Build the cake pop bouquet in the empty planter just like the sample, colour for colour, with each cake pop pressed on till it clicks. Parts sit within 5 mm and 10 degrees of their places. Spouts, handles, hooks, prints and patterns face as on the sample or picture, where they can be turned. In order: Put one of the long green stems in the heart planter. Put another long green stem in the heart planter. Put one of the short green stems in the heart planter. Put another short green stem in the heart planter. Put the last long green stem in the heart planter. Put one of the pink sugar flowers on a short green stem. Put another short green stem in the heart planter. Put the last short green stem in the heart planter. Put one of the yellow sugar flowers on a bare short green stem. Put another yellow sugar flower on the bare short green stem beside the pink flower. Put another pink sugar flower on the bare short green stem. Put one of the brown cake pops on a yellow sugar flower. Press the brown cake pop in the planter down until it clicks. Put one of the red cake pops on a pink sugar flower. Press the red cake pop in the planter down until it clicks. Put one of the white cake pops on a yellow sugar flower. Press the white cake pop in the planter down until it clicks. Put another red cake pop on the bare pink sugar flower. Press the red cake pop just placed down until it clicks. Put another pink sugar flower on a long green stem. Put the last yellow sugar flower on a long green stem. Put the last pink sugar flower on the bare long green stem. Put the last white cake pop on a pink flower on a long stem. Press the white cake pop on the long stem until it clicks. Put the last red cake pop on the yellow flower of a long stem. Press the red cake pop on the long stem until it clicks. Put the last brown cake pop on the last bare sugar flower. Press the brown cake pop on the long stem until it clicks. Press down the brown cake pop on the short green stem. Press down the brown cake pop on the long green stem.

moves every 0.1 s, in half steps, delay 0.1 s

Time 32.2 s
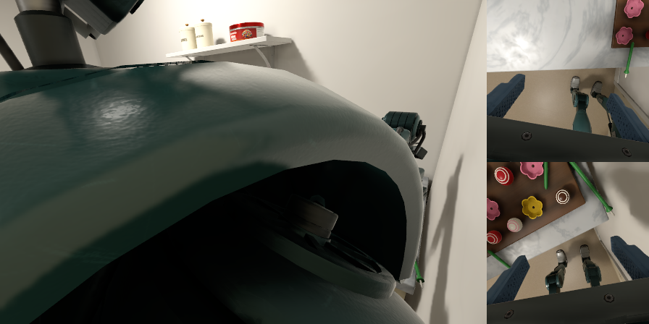C522 R584587369500600500558500419110e536559318 L507566434500600500558500419110e432524432

hold
R500494500 L500494500
R500482500e500482500 L500482500e500482500
R500470500e500468500 L500470500e500468500
R500470500e498466499 L500470500e500466500
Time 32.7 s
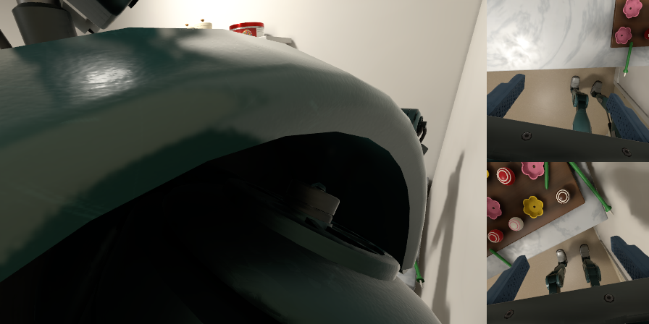C522 R584584370500600500558500419110e536558318 L507563435500600500558500419110e433522432

R500482500e500480500 L500482500e500480500
hold
R500500500
hold
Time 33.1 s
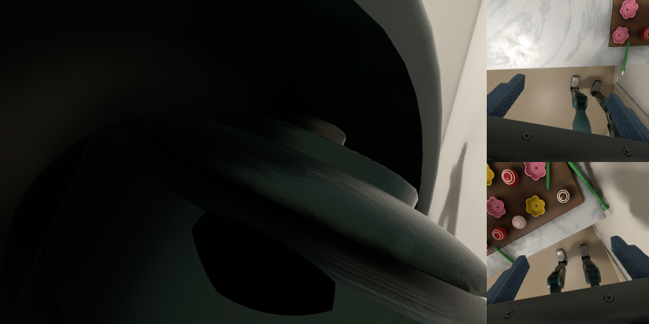C522 R584581370500600500558500419110e536553318 L507560435500600500558500419110e433518432

hold
hold
B501500502
B502501507
B505503514
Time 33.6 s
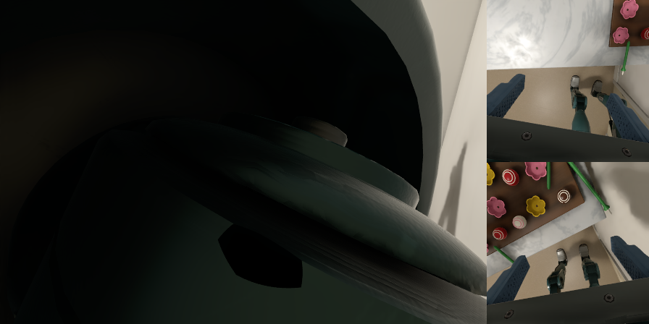C522 R584580370500600500559500419110e536553318 L506559435500600500559500419110e432518432

B508504522
B510505530
B512506538
B515508544
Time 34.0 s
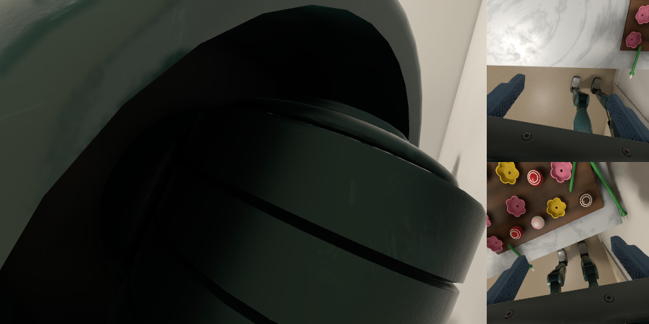C522 R580581383500600500565500424110e536553326 L498559442500600500565500424110e426518434

B517509550
B519510556
B520511562
B522512567
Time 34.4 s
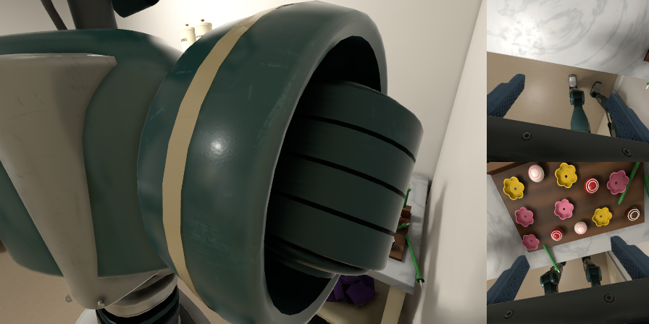C522 R569581410500600500576500435110e535553346 L478559455500600500576500435110e409518435

B523513571
B525514575
B525514578
B526514580
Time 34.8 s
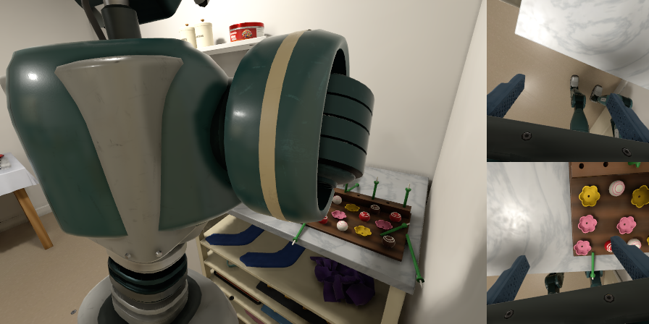C522 R546581443500600500589500454110e528553372 L448559467500600500589500454110e386518432

B527515581
B527515582
B527515582
B526515581
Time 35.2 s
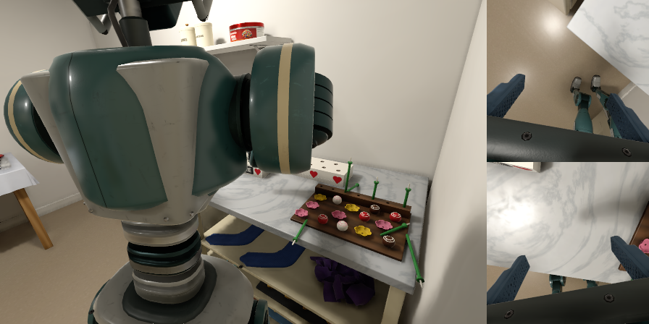C522 R513581474500600500597500477110e513553400 L412559472500600500597500477110e361518423

B526515580
B526515578
B525514575
B523513571
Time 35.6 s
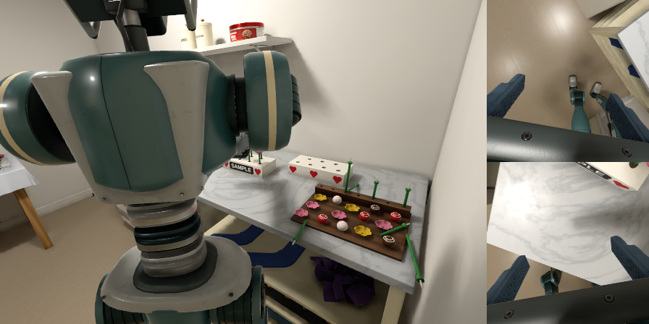C522 R474581494500600500600500501110e492553423 L377559468500600501600500502110e339518408

B522512567
B521511563
B519510557
B517509551
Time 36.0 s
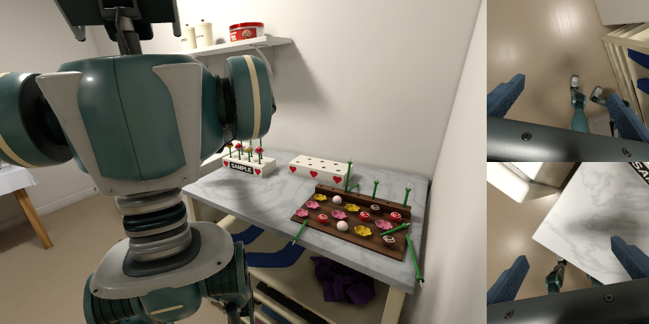C522 R439581504500600500598500522110e470553438 L349559459500600501598500522110e323518392

B515508545
B513507538
B510505531
B508504524
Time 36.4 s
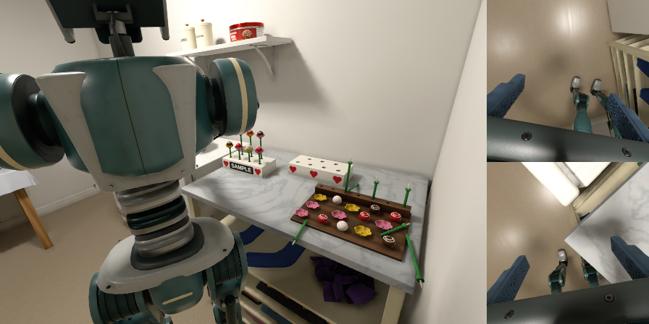C522 R416581506500600500594500534110e454553446 L332559450500600501594500534110e315518379

B505503516
B503501508
hold
hold
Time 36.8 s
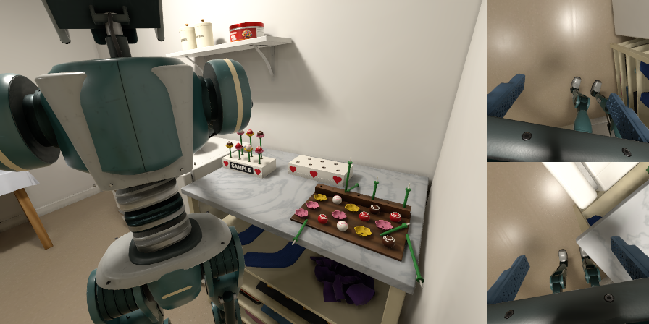C522 R408580506500600501592500538110e447553448 L327559446500600501592500538110e313518374

hold
hold
hold
hold
R507496508502500501500
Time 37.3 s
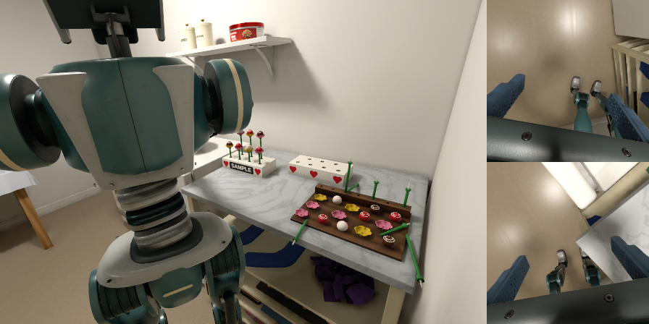C522 R408580506500600501592500538110e448553448 L327559446500600500592500538110e313518374

R517490519505502503500e517506510
R532480535513504506500e533512520
R547472549518506509500
R562464565522508510500
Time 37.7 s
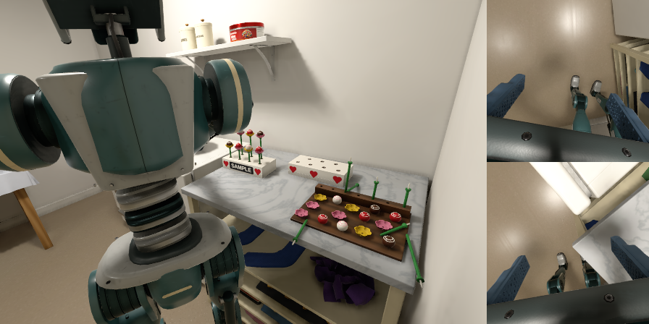C522 R412578511498600506593500537110e451555450 L327559446500600500592500538110e313518374

R574460578525508512500
R577456584528508511500
R582454584528510511500
R587452577529510509500
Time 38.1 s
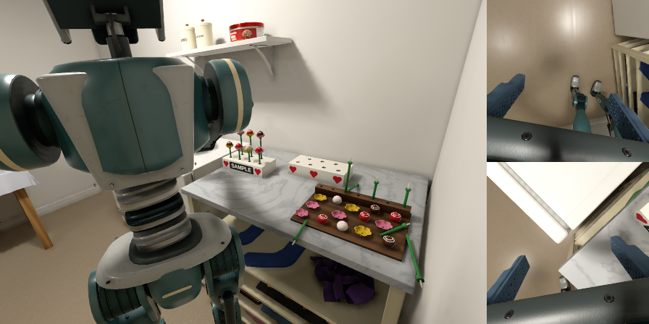C522 R428569527490597524595502531110e461556456 L328559446500600500592500538110e313518374

R591454570528510507500
R596456564527510504500
R602456556526510501500
R608458547522510500500
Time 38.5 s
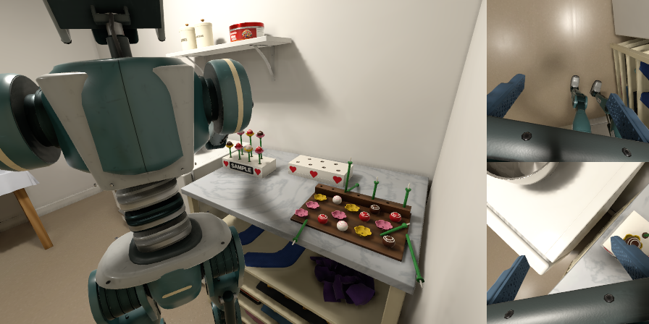C522 R448559543487589545597502524110e471556461 L327559446500600500592500538110e313518374

R612460540521510499500
R614464530520512496500
R616466522519512493500
R617468514516512494500
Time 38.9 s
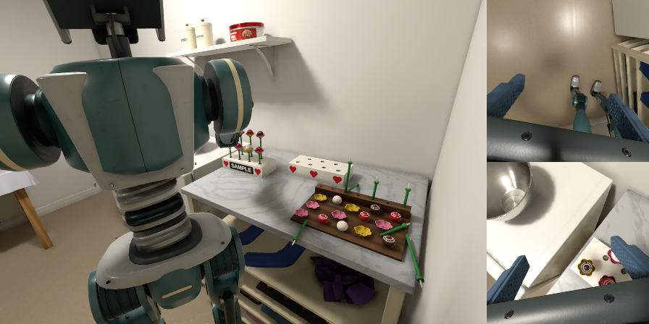C522 R472550552493580559599497516110e484557464 L328559446500600500592500538110e313518374

R621470507514514494500
R623474497511514492500
R621474489509514491500
R620478480506514492500
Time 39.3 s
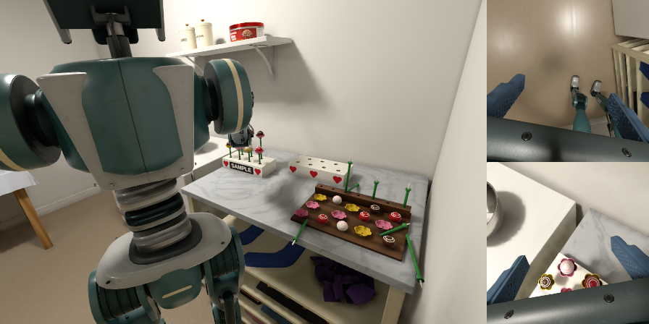C522 R499543553503573568599491506110e496558464 L328559446500600500592500538110e313518374

R619484473504514491500
R617488463503514490500
R616490458500514491500
R614492453498514490500
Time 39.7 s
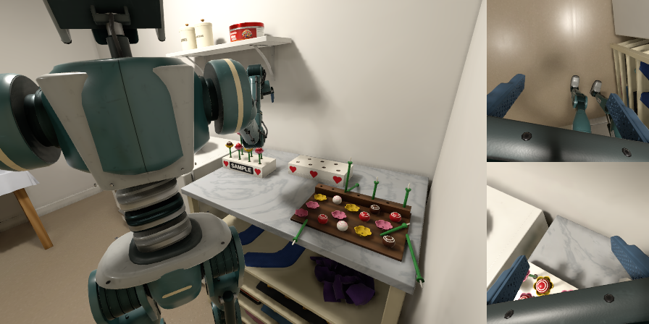C522 R525540547515570570599484495110e509559462 L328559446500600500592500538110e313518374

R609492453496514489500e546502482
R596494457497512492500
R579494465498510495500
R554496475498508495500
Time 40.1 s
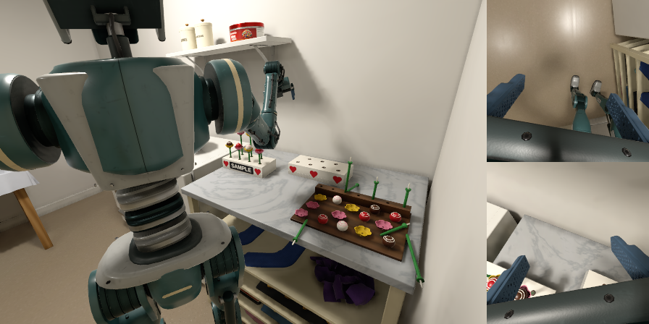C522 R549538537526570567596477486110e520559458 L328559446500600500592500538110e313518374

R531498486
R514500494
R504500500498502499500
R500500500
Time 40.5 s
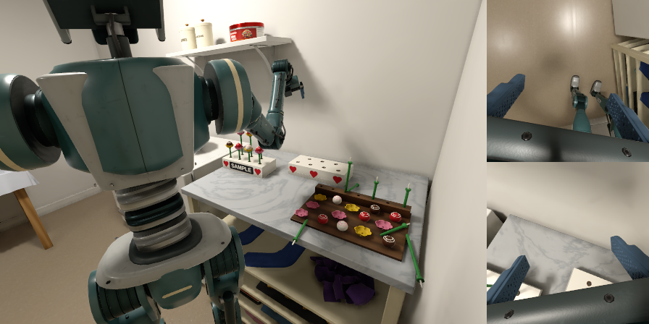C522 R557537533530570565595475483110e524559456 L327559446500600500592500538110e313518374

hold
hold
Re527498484
Re557492470
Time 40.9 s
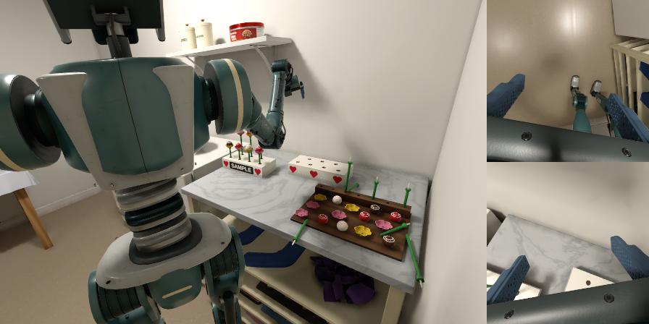C522 R557537533531570564595475482110e524559456 L327559446500600500592500538110e313518374

Re568486464
Re568480464
Re566474463
Re564468464
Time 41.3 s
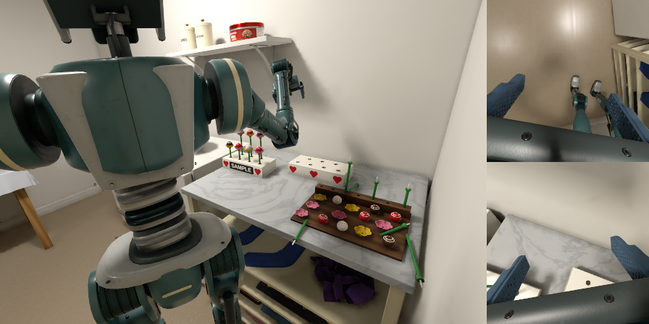C522 R557537533531570564595474482110e537556449 L328559446500600500592500538110e313518374

R502500501e558464466
Re535476479
R500500500
hold
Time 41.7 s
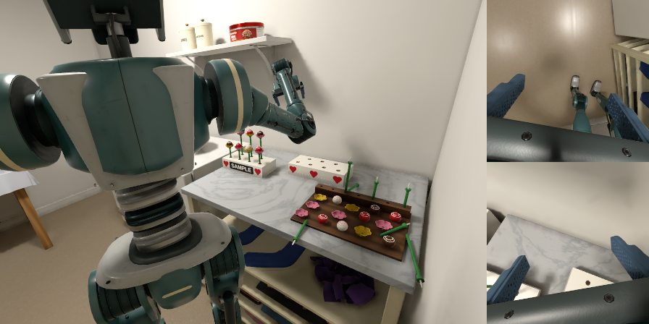C522 R558537533531570564595474482110e549549443 L328559446500600500592500538110e313518374

hold
hold
hold
Re473522516
Re442540532
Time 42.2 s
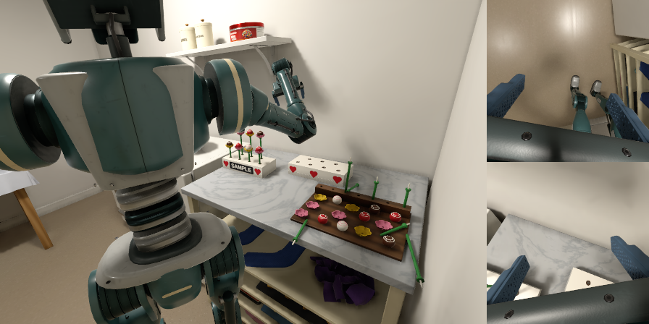C522 R558537533531570564595474482110e549549443 L328559446500600500592500538110e313518374

Re428540539
Re424534539
Re421526540
Re422516538
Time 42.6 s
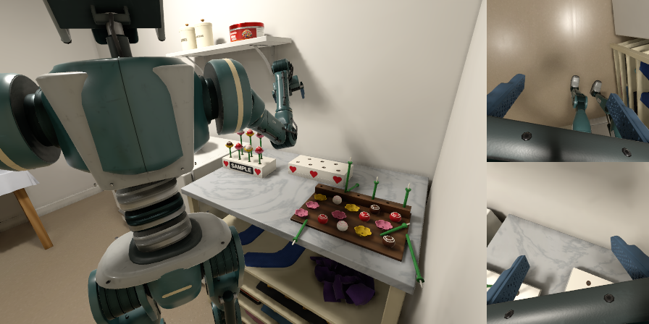C522 R557537533530570565595475483110e534557451 L328559446500600500592500538110e313518374

Re422508538
Re420500537
Re420492537
Re421484535
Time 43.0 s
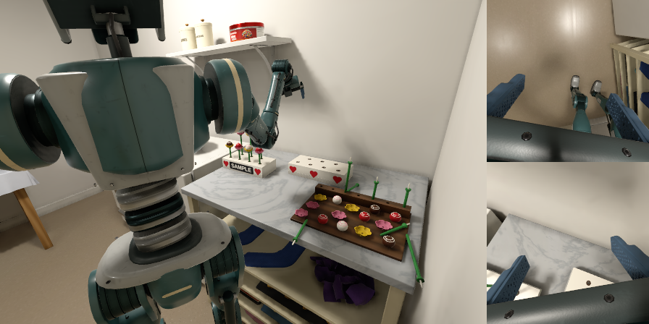C522 R557537533530570565595475483110e517559459 L328559446500600500592500538110e313518374

Re422476533
Re424470530
Re424462528
Re427454527
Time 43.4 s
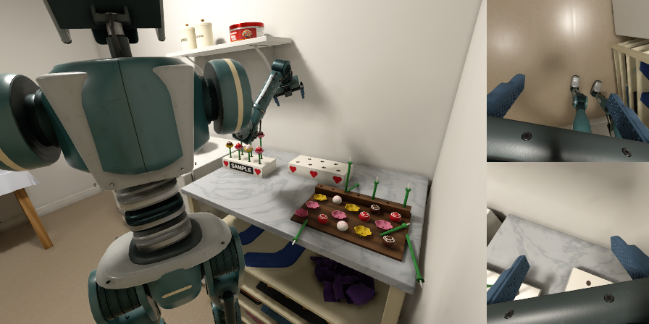C522 R558537533530570565595475483110e500554467 L328559446500600500592500538110e313518374

Re431446524
R497500501500500500500e435440520
Re440432518
Re447428514
